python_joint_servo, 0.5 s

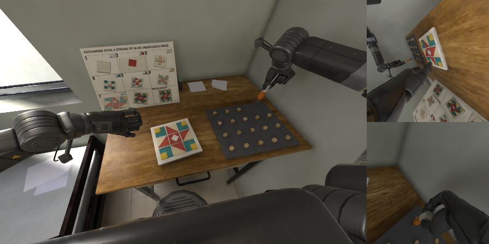R joints 111 70 -106 100 61 -94 96, 469 -479 1130, 3 2 -100, 38 -92 0, 14, tips 15 29 125, 24 57 126, 6 59 126, -10 43 56, -22 42 51. L joints 57 72 -59 138 -111 39 111, 404 148 1119, 88 -16 -45, 30 92 26, 0, tips 64 -96 80, 23 -80 105, 5 -84 111, -13 -78 106, -31 -68 91. Torso joints 389. Base. Head -10 52. Camera 65 -14 1474, 61 -11 -79, -17 -98 0
right.servo_j([1.929, 1.216, -1.847, 1.749, 1.059, -1.646, 1.669])
right.gripper.move(0.014)
right.move_thumb(0.015, 0.029, 0.125)
right.move_index(0.024, 0.057, 0.126)
right.move_middle(0.006, 0.059, 0.126)
right.move_ring(-0.010, 0.043, 0.056)
right.move_little(-0.022, 0.042, 0.051)
left.servo_j([1.001, 1.255, -1.037, 2.409, -1.945, 0.682, 1.935])
left.gripper.move(0.000)
left.move_thumb(0.064, -0.096, 0.080)
left.move_index(0.023, -0.080, 0.105)
left.move_middle(0.005, -0.084, 0.111)
left.move_ring(-0.013, -0.078, 0.106)
left.move_little(-0.031, -0.068, 0.091)
torso.move(0.389)
base.move(0.000, 0.000, 0.000)
head.move(-0.176, 0.908)

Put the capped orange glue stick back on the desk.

right.servo_j([1.869, 1.244, -1.876, 1.733, 0.994, -1.587, 1.732])
right.gripper.move(0.001)
right.move_thumb(0.016, 0.050, 0.118)
right.move_index(0.021, 0.044, 0.122)
right.move_middle(0.006, 0.050, 0.122)
right.move_ring(-0.011, 0.042, 0.056)
left.move_index(0.023, -0.081, 0.105)
left.move_little(-0.031, -0.069, 0.091)
head.move(-0.174, 0.905)
